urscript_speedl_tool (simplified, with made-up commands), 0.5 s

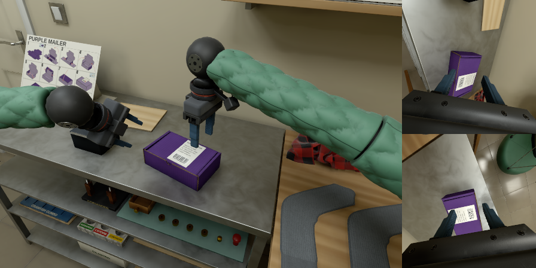R 20 370 520, 0 100 1, -54 1 -84, 60. L -179 397 560, 39 71 59, 39 -70 60, 60. Base. Camera 563, 3 57 82, 100 -5 0

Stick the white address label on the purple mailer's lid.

right: speedl(in_tool([0.017, 0.000, -0.023, 0.00, 0.00, 0.00]), a=5)
right: rq_move(115)
left: speedl(in_tool([0.000, 0.000, 0.000, 0.00, 0.00, 0.00]), a=5)
left: rq_move(116)
set_base([0.000, 0.000, 0.000])
